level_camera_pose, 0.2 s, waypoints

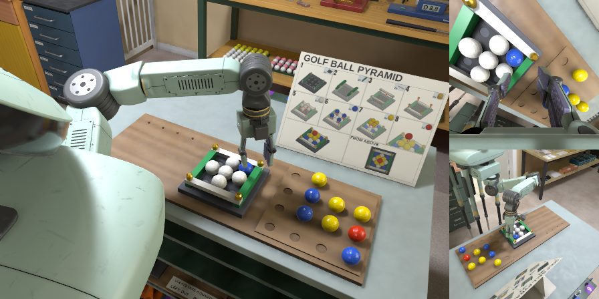R 106 593 679, 10 99 3, 97 -10 21, 51. Base. Camera 703, 3 64 77, 100 -4 0
R526648420510599503597490521051 B500500500

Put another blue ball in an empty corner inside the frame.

R533648414508600501600492506051 B499500500
